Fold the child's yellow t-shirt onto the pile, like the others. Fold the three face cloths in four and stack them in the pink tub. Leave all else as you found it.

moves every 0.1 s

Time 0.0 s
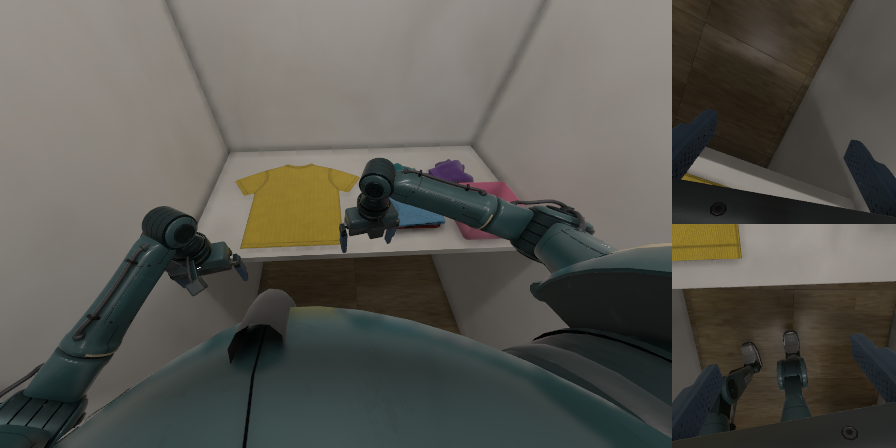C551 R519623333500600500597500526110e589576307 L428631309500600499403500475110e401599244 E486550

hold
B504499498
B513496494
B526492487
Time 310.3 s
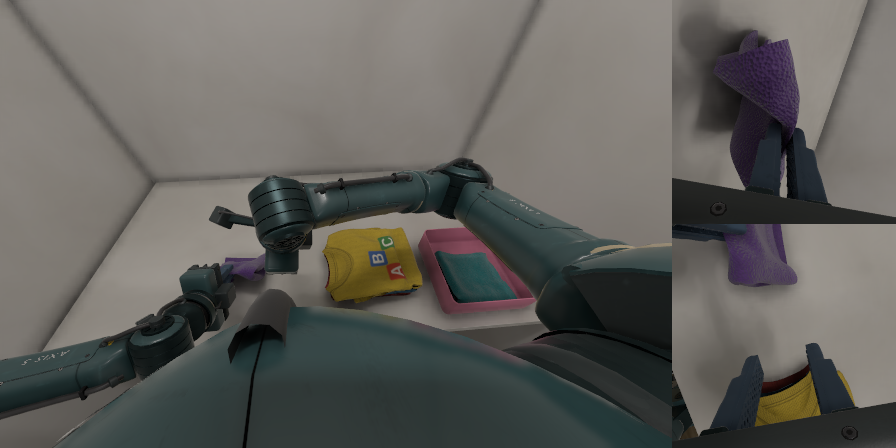C551 R473597311479591536494463593038e550565322 L439615310493558581494418557007e374568240 E486550

hold
hold
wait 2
L500504497
L500509493500500500500
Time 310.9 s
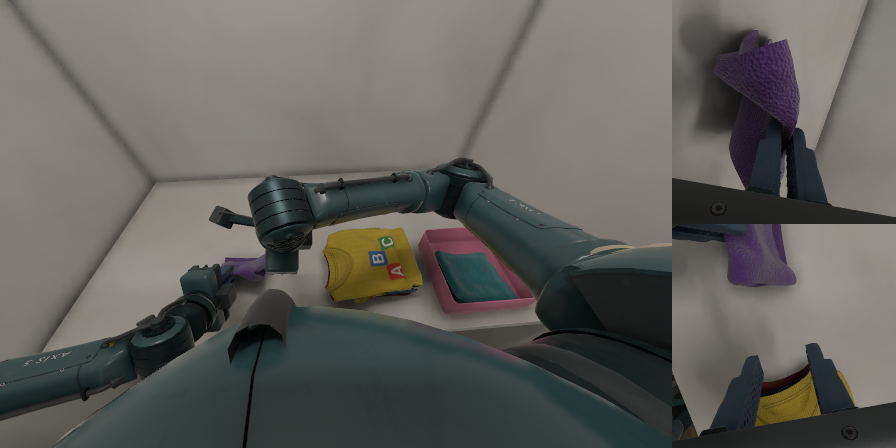C551 R473597311479591536494463593038e550565322 L439616309493557581494418557007e374569239 E486550

L500512491499500500500
L501511491
L501510491
L501510492500500500500
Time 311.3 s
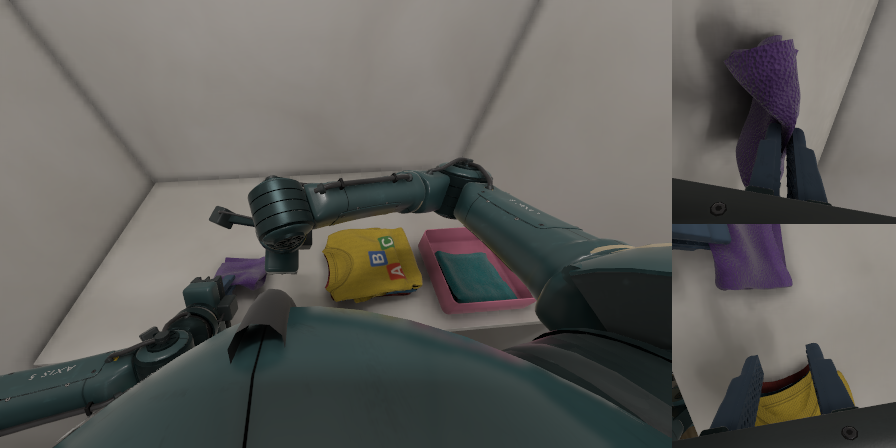C551 R473597311479591536494463593038e550565322 L439621305493558581494419558007e374571237 E486550

L501511492499500500500
L501511492498500500500
L501510492
L501510492499500500500
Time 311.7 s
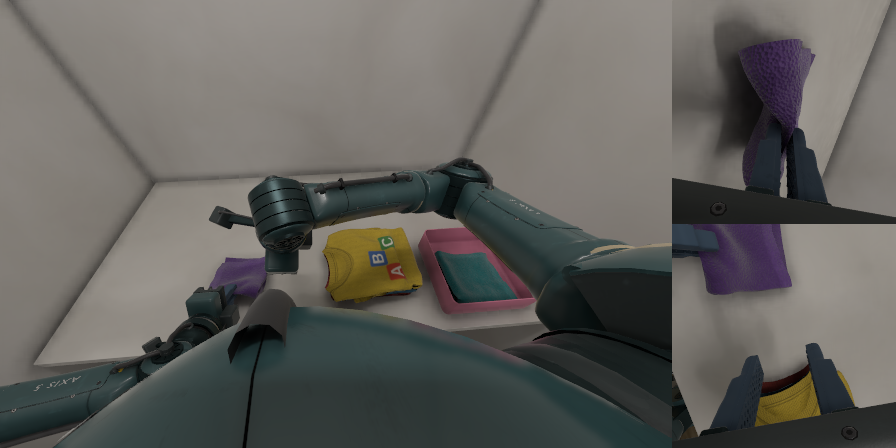C551 R473597311479591536494463593038e550565322 L440625302493560580494420560007e375572236 E486550

L501510492498500500500
L501510493
L500509494498500500500
L500508493
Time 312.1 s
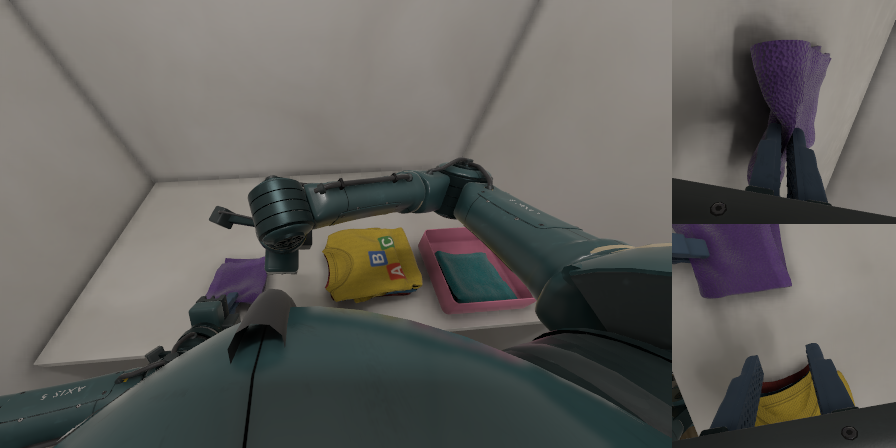C551 R473597311479591536494463593038e550565322 L440629299492562578494421561007e375574235 E486550

L500508494498500500500
L501507495497500499500
L501504497
hold
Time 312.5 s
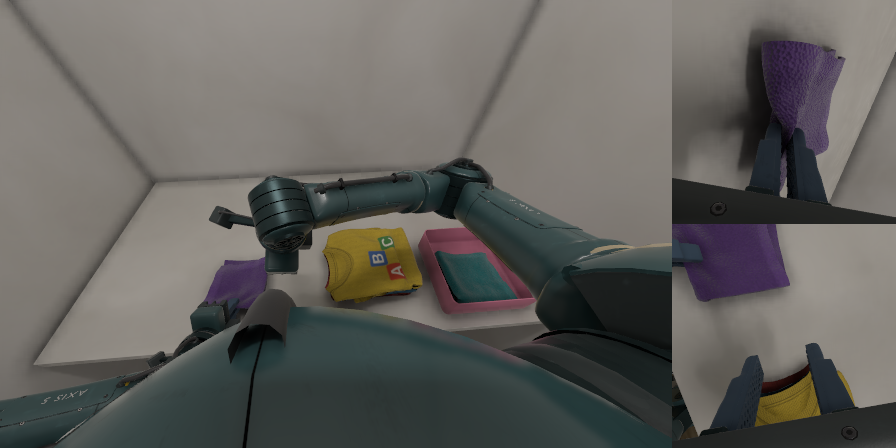C551 R473597311479591536494463593038e550565322 L440632297493565576493424564007e375574234 E486550

hold
hold
L500500500500500500508
hold
hold
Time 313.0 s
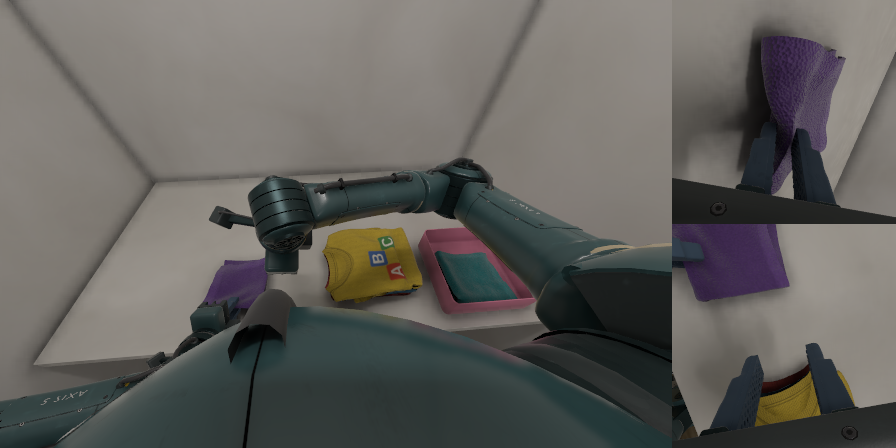C551 R473597311479591536494463593038e550565322 L440632297493564576493424564015e375574234 E486550

hold
L500500500500500500508
hold
L500500500500500500503
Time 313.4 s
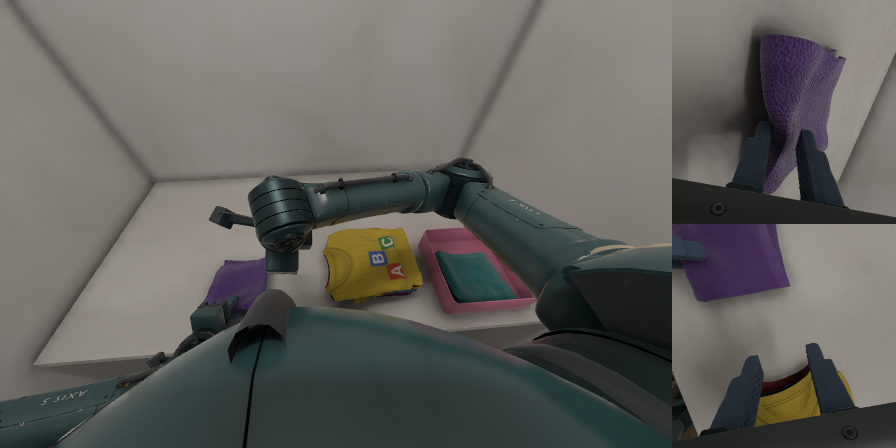C551 R473597311479591536494463593038e550565322 L440632297493564576493424564023e375574234 E486550

hold
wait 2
L500500499
L500500495
L501499491
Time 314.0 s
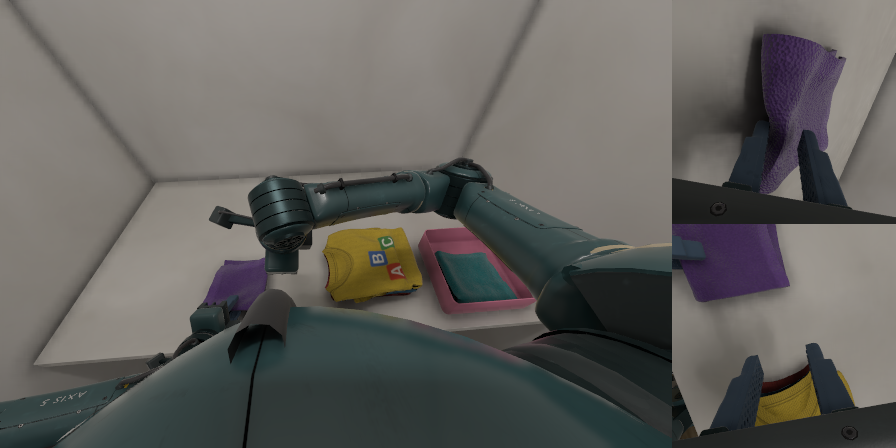C551 R473597311479591536494463593038e550565322 L440632296493564576493424564026e375574233 E486550

L501499487e499498498
L501499485e499498497
L501498485e500500494
L500498486499500500503
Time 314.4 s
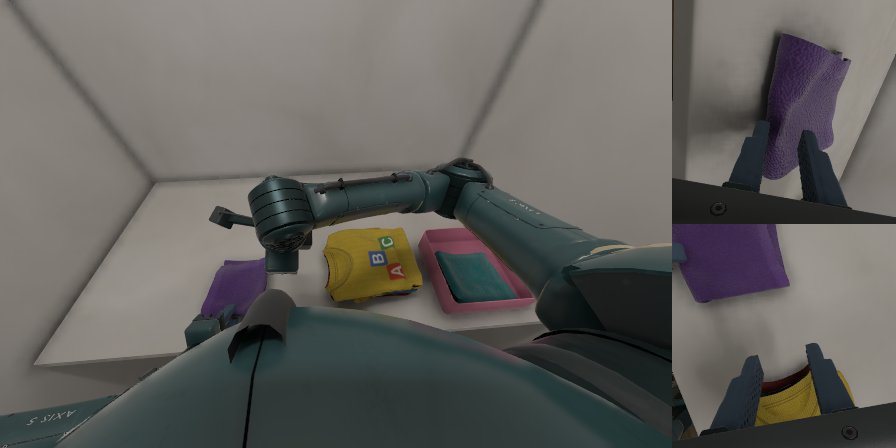C551 R473597311479591536494463593038e550565322 L441631290493565576493424564026e375574231 E486550

L493499490496502496500
L485499494493504491500
L482497497491505489500
L484496497491505489503
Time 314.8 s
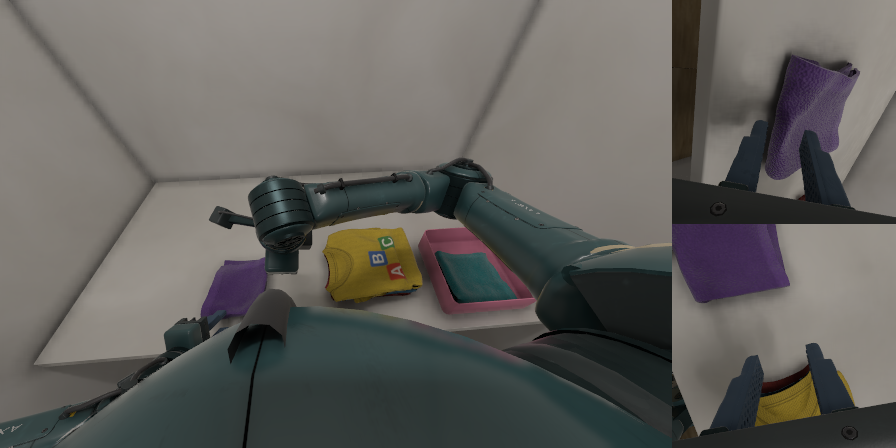C551 R473597311479591536494463593038e551565322 L436631287503571570489431571029e369563223 E486550

L486495497491505489500
L488494497491505489500
L490493499490504492500
L490492500488503495500
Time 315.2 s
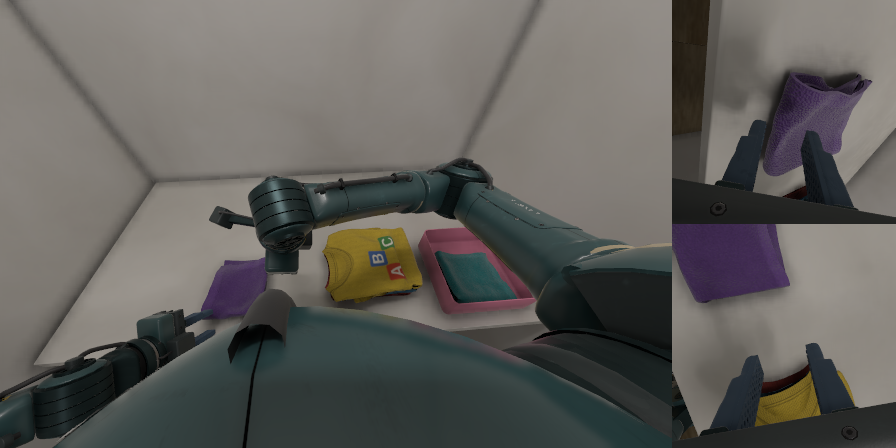C551 R473597311479591536494463593038e550565322 L431628286519578559484443581032e366550215 E486550

L491490502487502498500
L492488504487502498503
L492487505487502498500
L493486506487502497500
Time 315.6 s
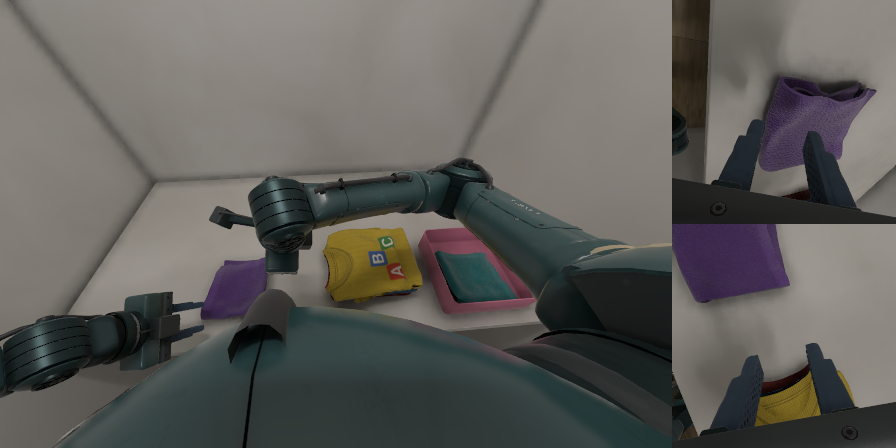C551 R473597311479591536494463593038e550565322 L427624287523586546485457589035e366545214 E486550

L494483508487502497500
L495482509488502498503
L496480511488502498500
L498480511488502498500
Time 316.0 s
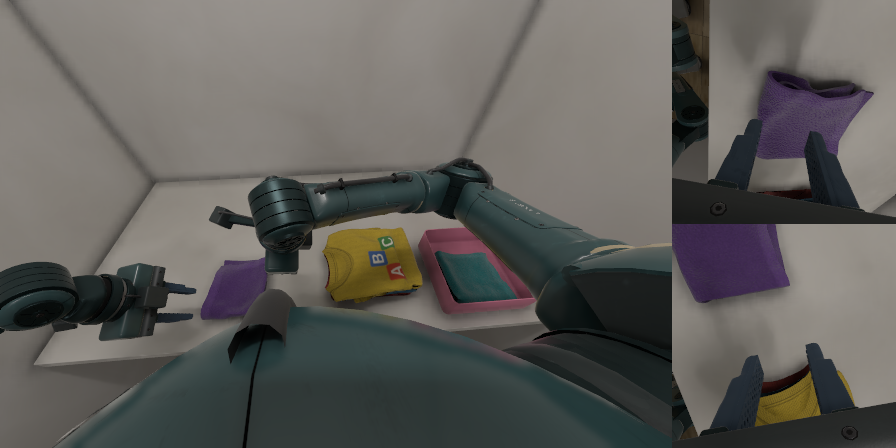C551 R473597311479591536494463593038e550565322 L424616291527592529487474596038e365544220 E486550

L500487507492501498500
hold
hold
hold
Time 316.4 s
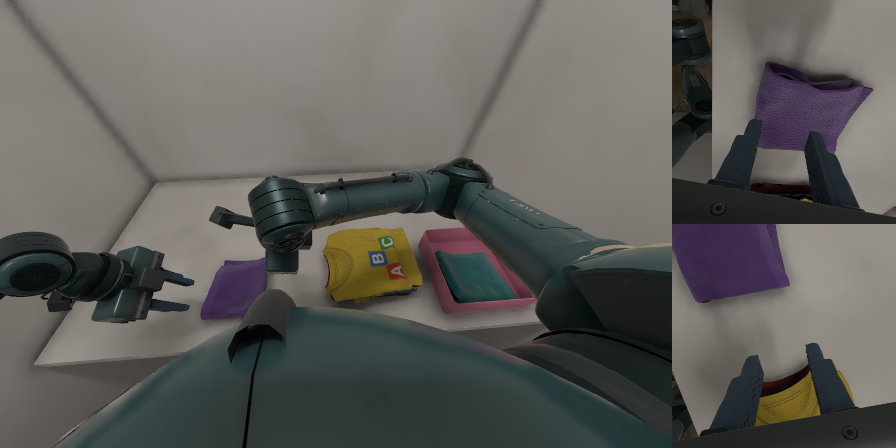C551 R473597311479591536494463593038e550565322 L424612294529594520488483598038e365544223 E486550

hold
hold
R491510493498500499500 L501504499
R482520486496500498500 L503507499
R478524483495500497500 L504509499
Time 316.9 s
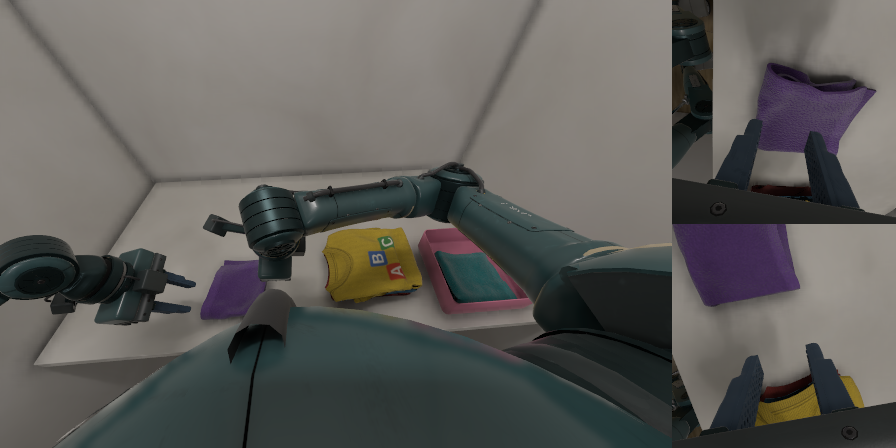C551 R469601308481592533494465594038e546567321 L425613293529594520488483598038e365544223 E486550

R480522484496500498503 L504509499500500500503
R482521485496500498500 L504509499
R482521486495500498500 L503509499
R483521487495500498500 L503510499
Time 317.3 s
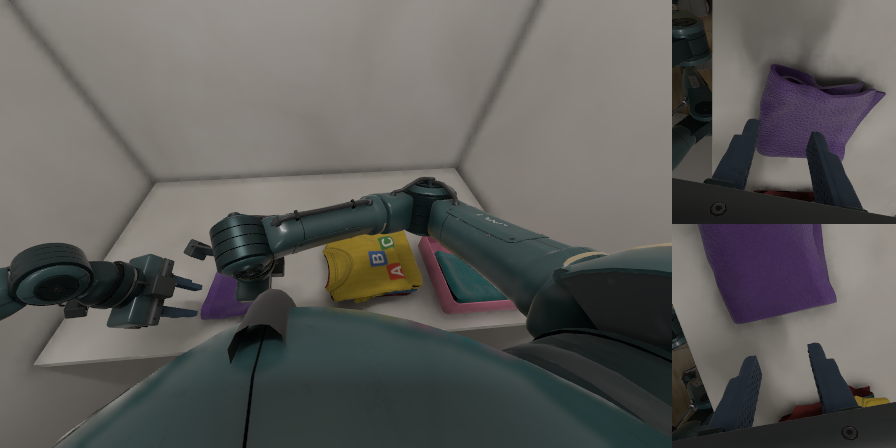C551 R461610302484595527493472596041e537572317 L426617293529594520488483598041e366546225 E486550

R486520488496500498500 L503510499
R488519490496500498500 L503510499
R490518492495500498500 L502510500
R493518494495500498500 L502510500e500499505
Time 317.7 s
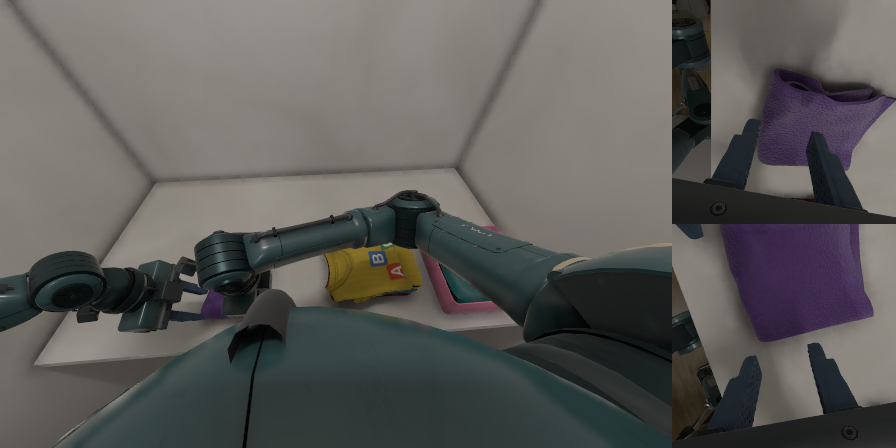C551 R456618297487597521492478597041e532576313 L427621292529594520488483598041e366547226 E486550

R495517496496500498500 L501510500e501501505
R497517497 L501511500e500502503
R498516498 L501512500
R498516499 L500511500
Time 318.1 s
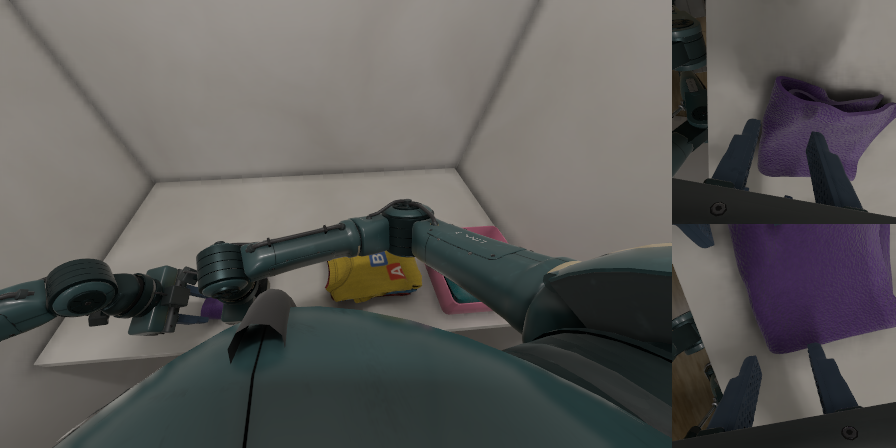C551 R454626296490598517491482598041e530578311 L428626293529594520487483598041e366548228 E486550

R498515500 L501512500
R499515500 L501512500
R499514500 L500512500
R499514500 L500512500
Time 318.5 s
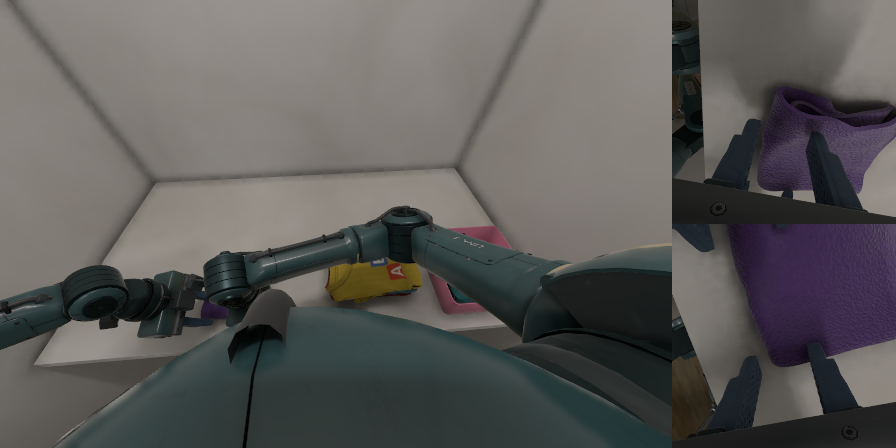C551 R453633296489598517492482598041e531581310 L428632292529594520487483598041e367550230 E486550

R499513499 L500513500
R500513500 L500513500
R500511500 L501512500
R500507500 L500508500
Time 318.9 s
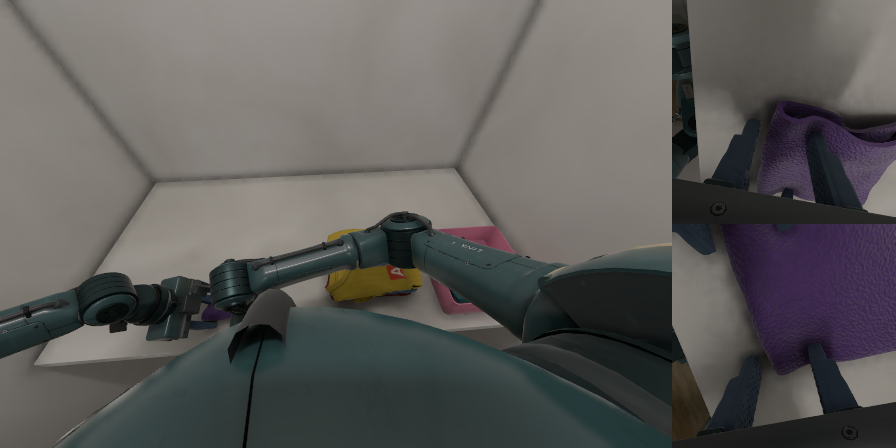C551 R453638295489598517492482598041e531583308 L428637293529594520488483598041e367552232 E486550

L500504499
hold
hold
R500503502499499499495 L500502501499500500495
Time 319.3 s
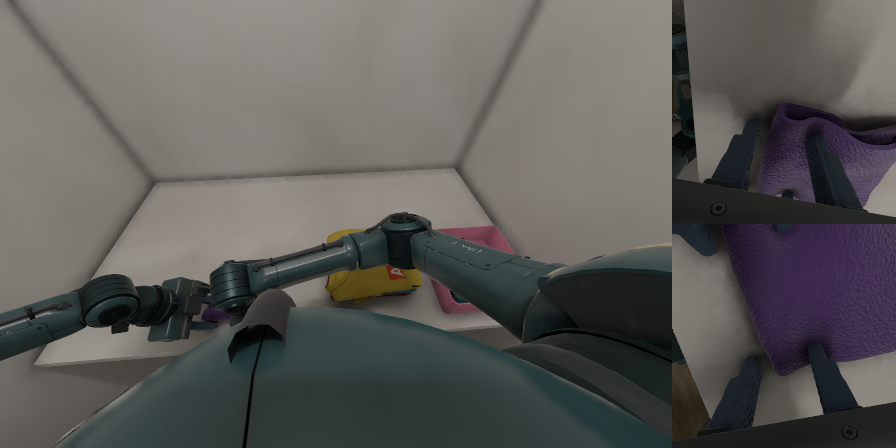C551 R453638296489598517491482598041e531583308 L428637293529593520488483598041e367552232 E486550

R500503503499500499489 L499502502499500500489
R500502503 L499502503
R500503502499500500494 L500502502499500500494
R500503503 L499501503
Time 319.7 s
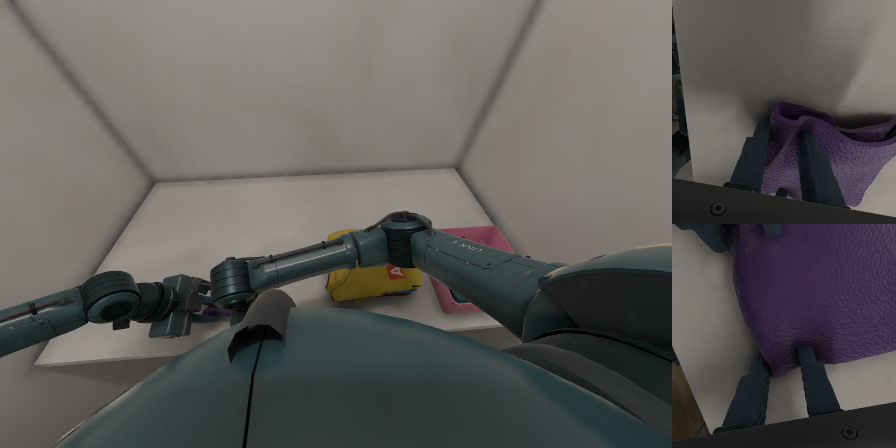C551 R453638297489598518491481598026e531582309 L428637294529593520488482598025e367553232 E486550

R500503503499500499494 L499502502499500500495
R500503504499500499500 L499502503
R500503503499500500490 L499502503499500500490
R500503504499500500490 L499502503499500500490
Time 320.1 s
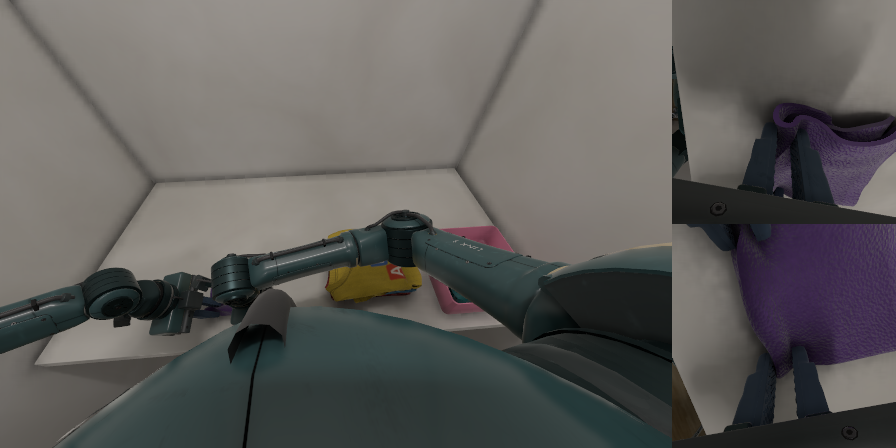C551 R452637298489598517491482598016e531582309 L428637295529594520488483598013e367553233 E486550

R500503503499500499492 L499502503500500500493
R500503503499500499492 L499503503500500500493
R500504502500500500493
R501504502500500500494
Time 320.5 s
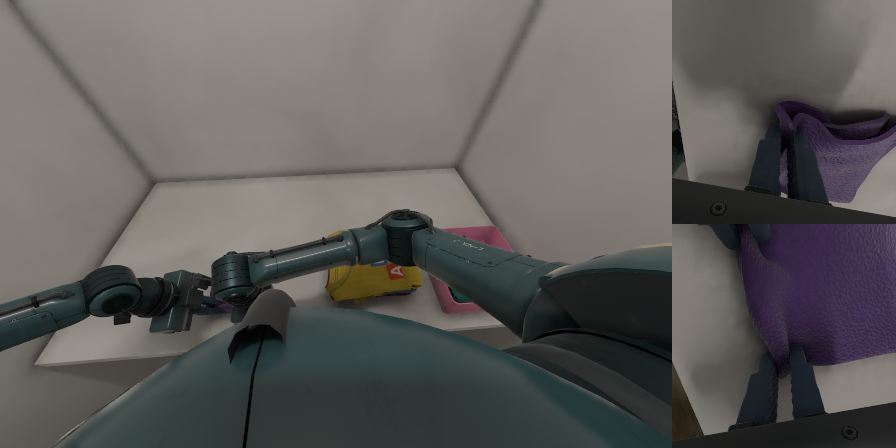C551 R452637299489598517491482598012e531582309 L428636296529593520488483598008e367553234 E486550

R501504501500500499494
hold
hold
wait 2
R501498503 L499499501
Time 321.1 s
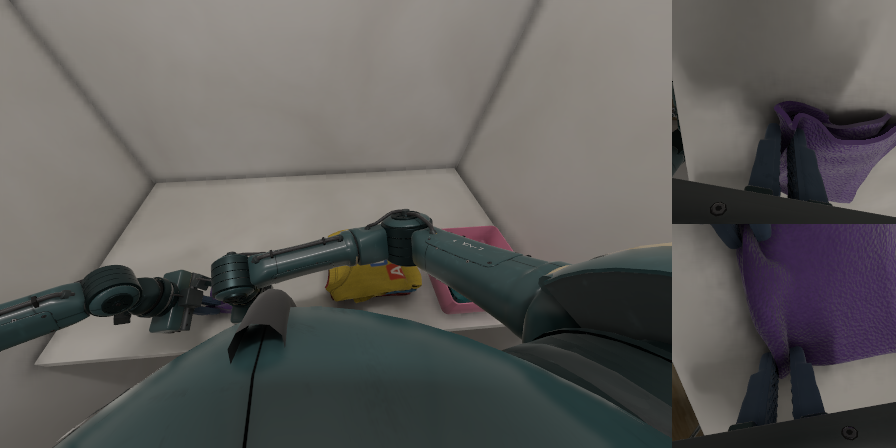C551 R452637299489598517490482598012e531582309 L428636296529593520488483598008e367553234 E486550

R500491504 L499492503
R500486506499501500500 L499487505
R500483506 L499483506
R500481507 L499481507
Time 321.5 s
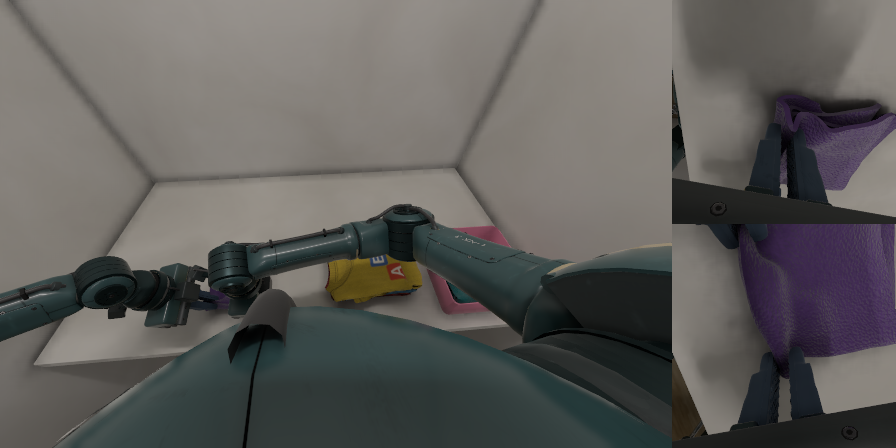C551 R452632300489598516491483598010e531580311 L428631298529594520488483598008e367551233 E486550

R500480508 L499480508
R500479510502500500500e498486508 L498478510501500500500
R499478512 L498478511502500500500
R499476514502500500500 L498475514502499500500
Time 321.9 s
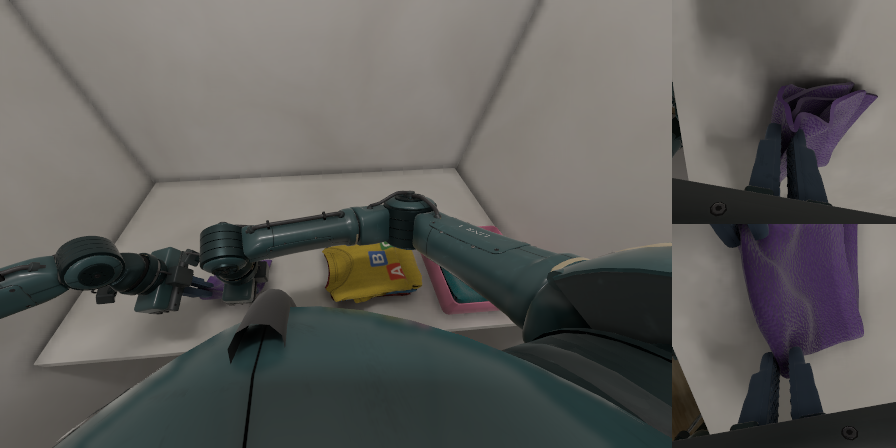C551 R452623304489598518491481598010e531574314 L427622302529593521488482598008e367548234 E486550

R499474516503500500500 L498474516502499501500
R499473518 L498473518503500501500
R499473518503501500500 L498473517503500500500e501491507
R499473518 L498473517e501491508
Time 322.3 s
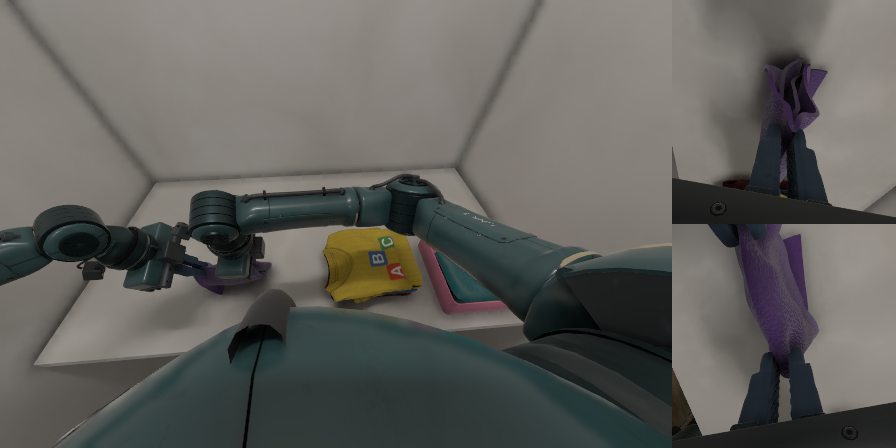C551 R451611312489597521491478597010e530568317 L427610309529593524487478597008e367545236 E486550

R499473517503500500500 L498474517502499500500e501491508
R499473516503500500500 L498474517503499500500
R499474515503500500500 L498473516503500501500
R499474515503500500500 L498474514502500501500
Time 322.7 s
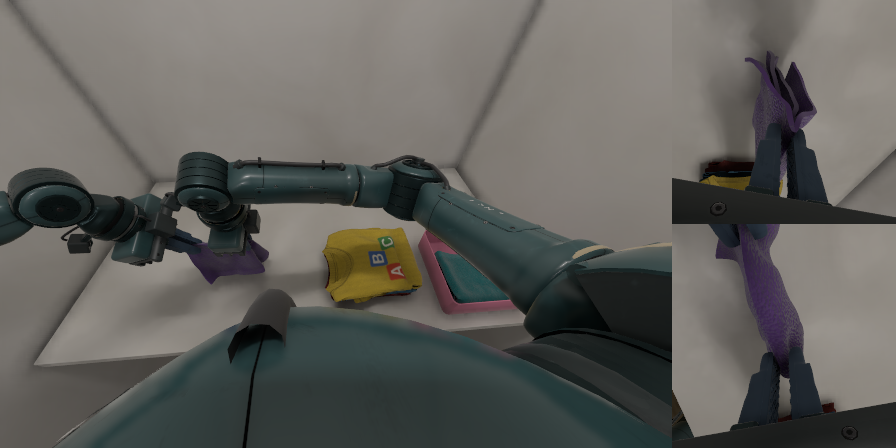C551 R451600319489596524492475596010e529562319 L426599316528592528487475596008e368542239 E486550

R499474515503500500500 L498474514502499500500
R499474514 L498474514503499500500
R499474514503500500500 L498474515
R499474514 L499474515502500500500
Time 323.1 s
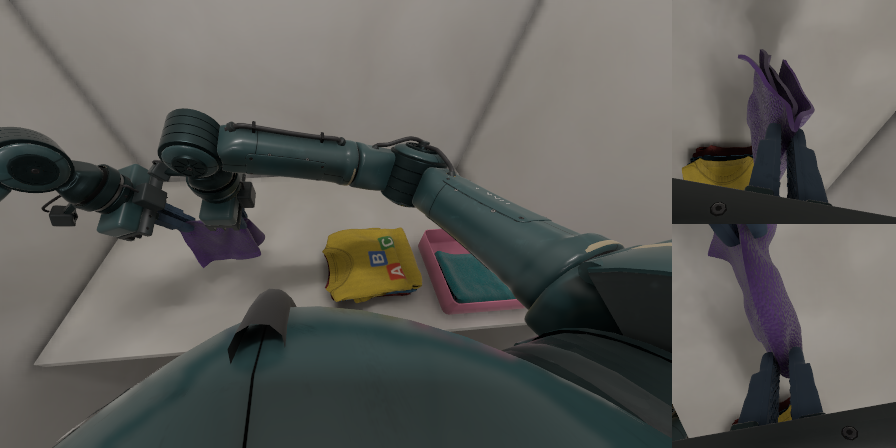C551 R450589325488596527492472596010e528555321 L425588322528591530486472595008e368539243 E486550

R499476514503500500500 L499475514503500500500
R499484509 L499485508
hold
hold
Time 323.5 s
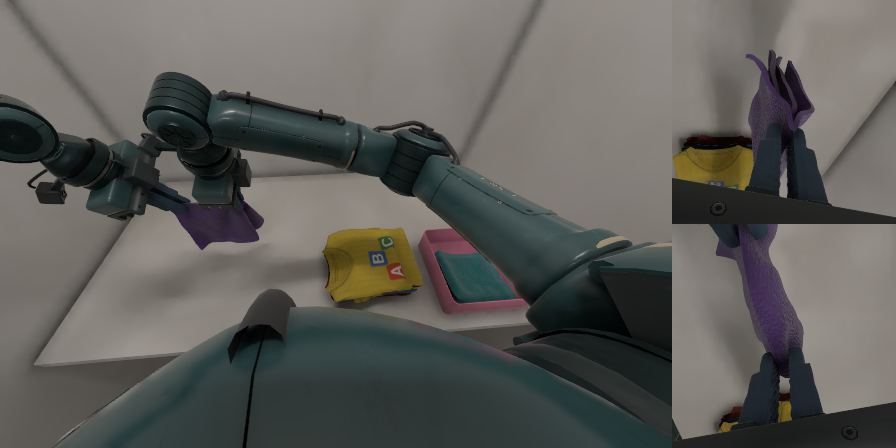C551 R450582329488595529492470595010e528551321 L425581326528590533486470594007e369537245 E486550

hold
hold
hold
hold
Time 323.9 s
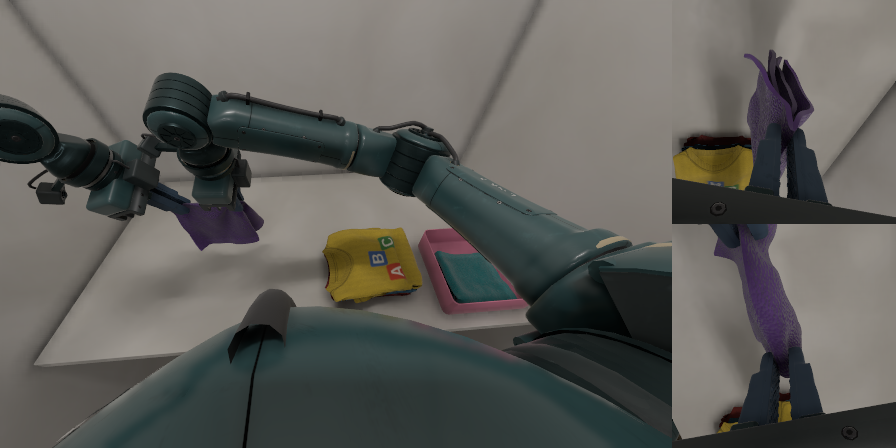C551 R450582329488595529492470595010e528551321 L425581326528590533486470594007e369537245 E486550

hold
hold
hold
hold
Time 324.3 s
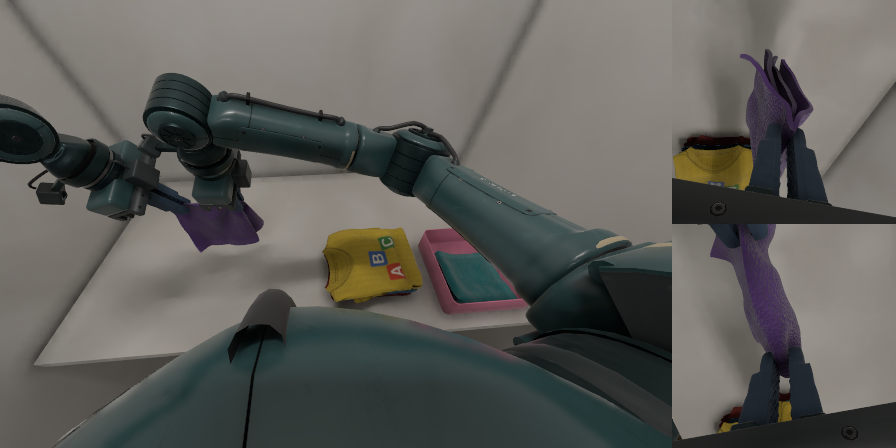C551 R450582329488595529492470595010e528551321 L425581326528590533486470594007e369537245 E486550

hold
hold
B499500495
B498501484
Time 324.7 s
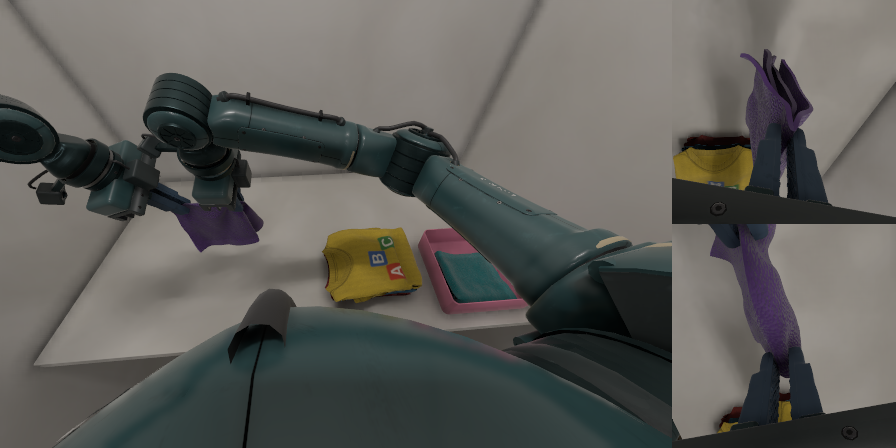C551 R450582329488595529492470595010e528551321 L425581326528590533486470594007e369537245 E486550

B496502472
B493504460
B491505451
B490505442
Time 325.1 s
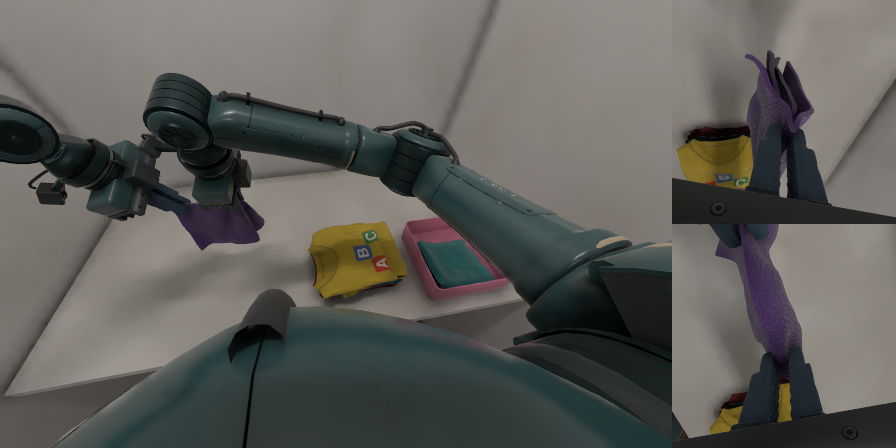C551 R450582329488595529491470595010e528551321 L425581326528590533486470594007e369537245 E486550

B490506434
L500500500 B489507427
B488507424
B488507422
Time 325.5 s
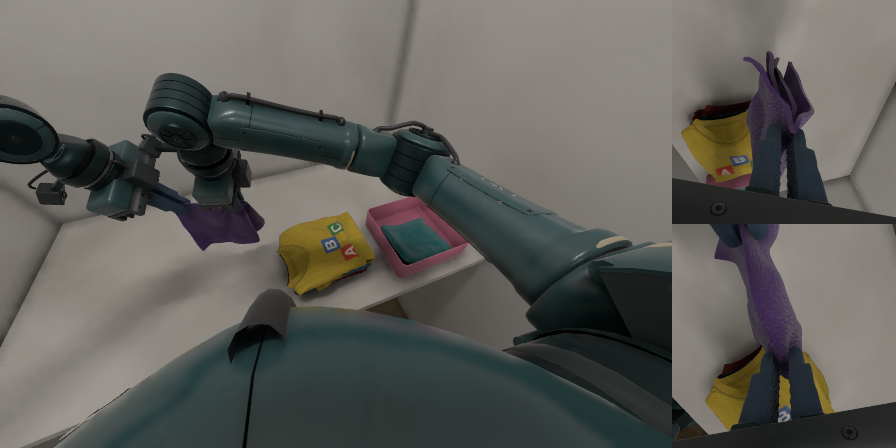C551 R450582329488595530491469595010e528551321 L425581326528590533486470594007e369537245 E486550

B488507421
R500500500500501500500 B488507423
B488506426
B489506432
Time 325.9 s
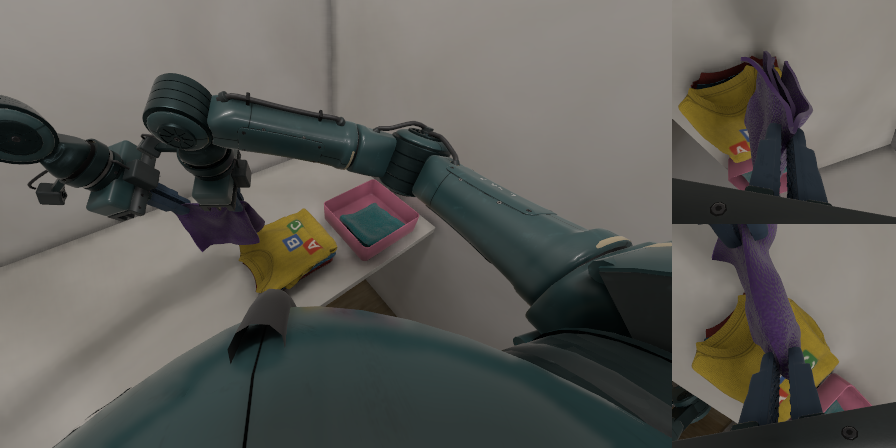C551 R450582329488595530492469595010e528551321 L425581326528590533486470594007e369537245 E486550

B490506438
B491505446
B493503458
B495502469
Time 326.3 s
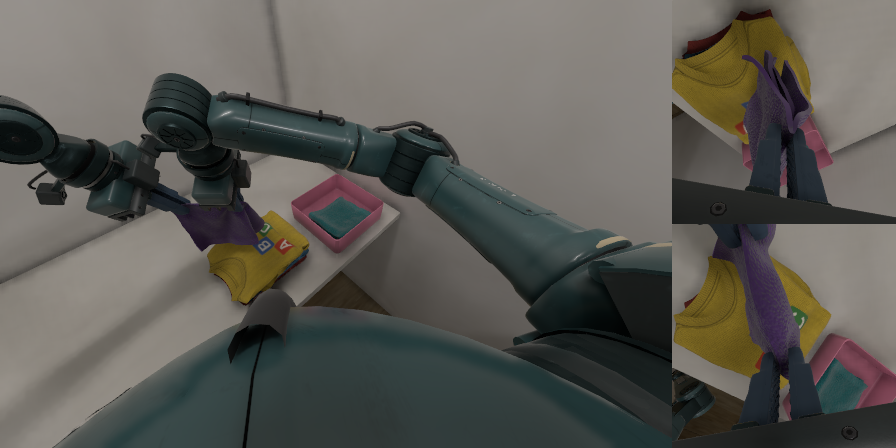C551 R450582329488595530492469595010e528551321 L425581326528590533486470594007e369537245 E486550

B497502481
B499501492
hold
hold
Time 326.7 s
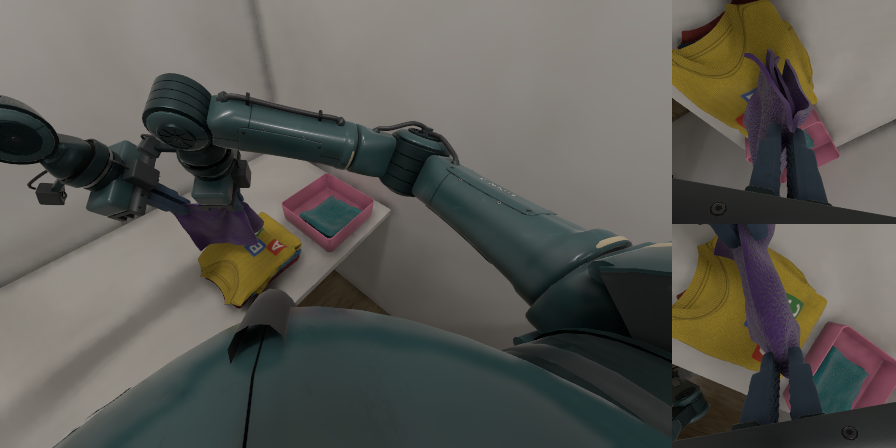C551 R450582329488595530492469595010e528551321 L425581326528590533486470594007e369537245 E486550

hold
hold
R500500500500500500500
L500500500
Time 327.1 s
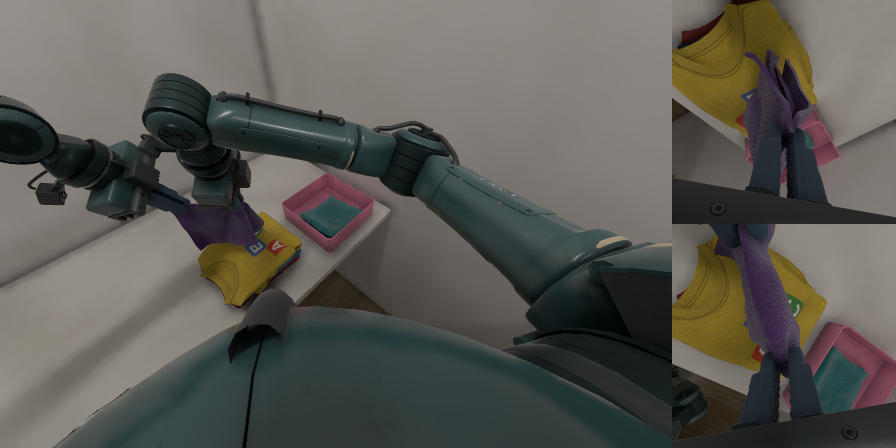C551 R450582329488595530491469595010e528551321 L425581326528590533486470594007e369537245 E486550

hold
hold
R502500505501499500500 L502500503501499500500
R504499509502498500500 L504499507501497501500
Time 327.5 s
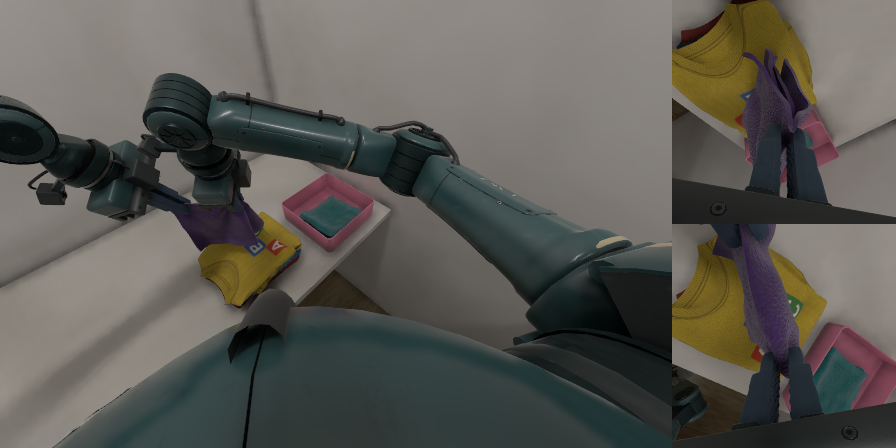C551 R450582329488595530490469595010e528551321 L425581326528590534485470594007e369537245 E486550

R506499514502497501500 L506499511502496501500
R507499517502496501500 L507498513502495501500
R508498520503495501500 L509498515503494501500
R509498522504494501500 L509498517503493502500
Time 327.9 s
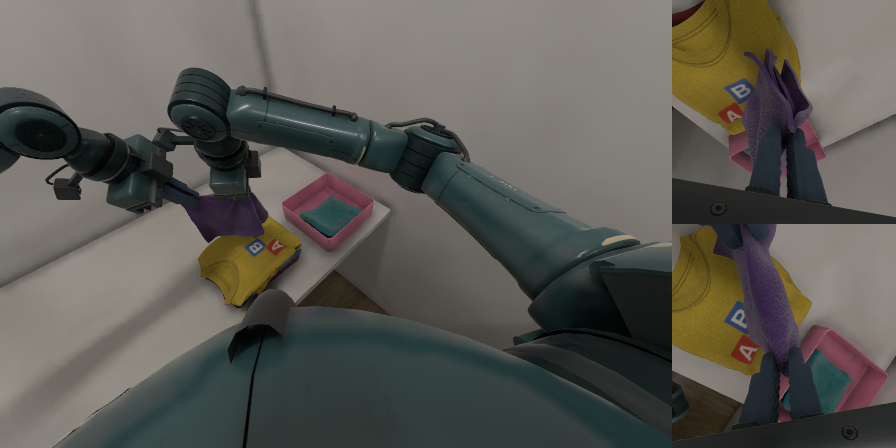C551 R452581336485594532485466593010e533550323 L428581331524589538479467592007e371537250 E486550

R509498524504493501500 L510498518504492502500
R510498526505493501500 L511498520504492502500
R511498528505493502500 L512499521504491502500
R511499530505492502500 L513499522504490502500
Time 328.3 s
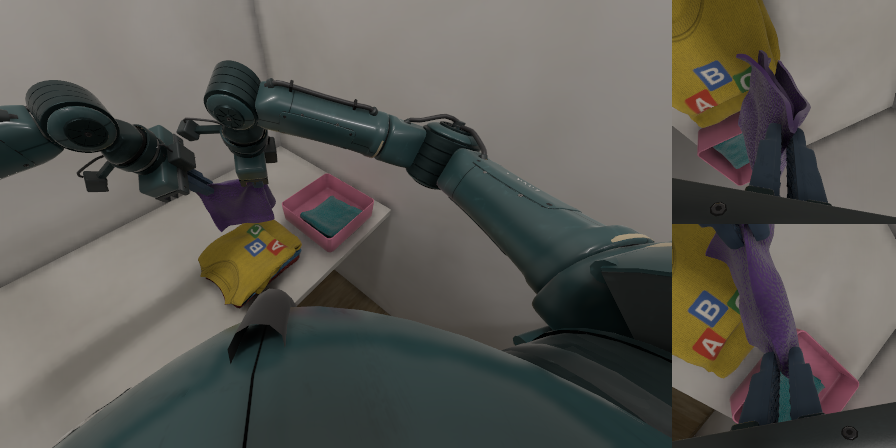C551 R457581347480591536476460589010e540550325 L433580340516588545469461587007e375537259 E486550

R512499531505491501500 L514499523505490502500
R512499532505491501500 L515499524505490502500
R512500533506491502500 L515500525505490502500
R512501533506490502500 L515500525505489502500e521495525
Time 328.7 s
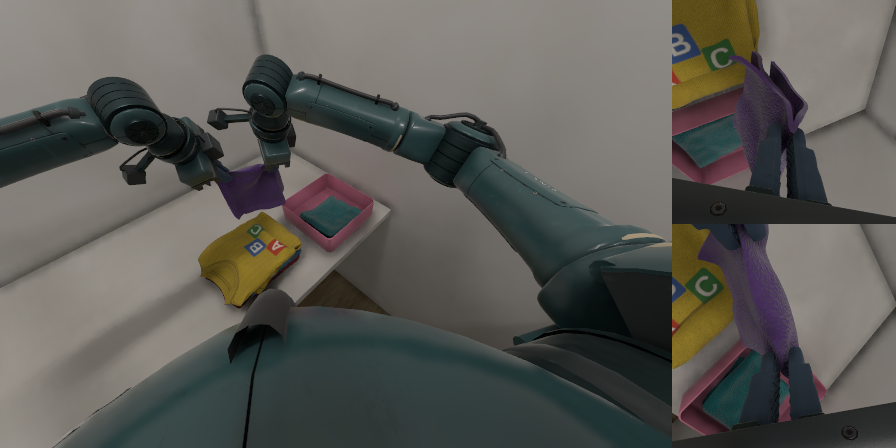C551 R461580359474589538467455583009e548550326 L438580349508586551459456580007e382536269 E486550

R512502533506490501500e516500501 L515502525505489502500e522496525
R512502532505491501500 L515501524505490503500
R511502532506491501500 L515503524505490503500
R511503532506491501500 L515504524505489502500
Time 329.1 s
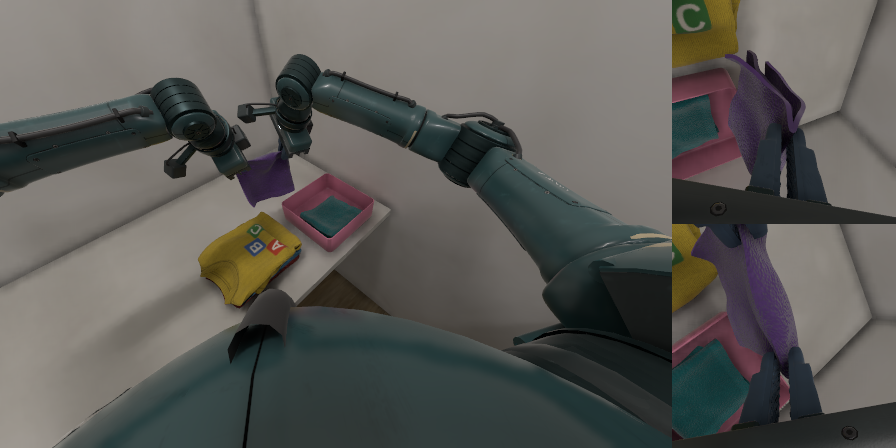C551 R466581375466585541456447573009e553551326 L446581361494581558449448568007e392535280 E486550

R511503531505491501500 L515504524504490502500
R510504529505491502500 L514503523504491502500
R510504528505492502500 L514504522504491502500
R510504527505492501500 L514504521504491502500
